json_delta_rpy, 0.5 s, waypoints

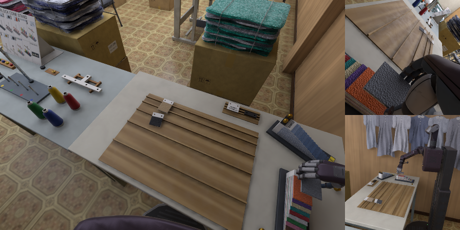R 362 -393 891, 7 0 -100, 18 98 1, 54, tips 13 5 105, 18 71 106, 3 72 105, -10 72 102, -23 69 92. Base. Head 15 54. Camera 120 15 1438, 56 16 -81, 26 -96 0

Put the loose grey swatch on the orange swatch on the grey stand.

{"arm": {"position": {"x": 0.2, "y": -0.6, "z": -10.8}, "rotation": {"roll": -0.5, "pitch": 0.7, "yaw": -0.4}, "grip": 0.48, "thumb": {"thumb_x": -1.0, "thumb_y": 12.0, "thumb_z": -1.0}, "index": {"index_x": -0.1, "index_y": -6.7, "index_z": -0.1}, "middle": {"middle_x": 0.1, "middle_y": -3.5, "middle_z": -0.3}, "ring": {"ring_x": 0.0, "ring_y": -1.3, "ring_z": 0.0}, "little": {"little_x": -0.2, "little_y": 0.8, "little_z": 0.0}}, "base": {"forward": 0.1, "left": 0.2, "turn_left": 0.0}}
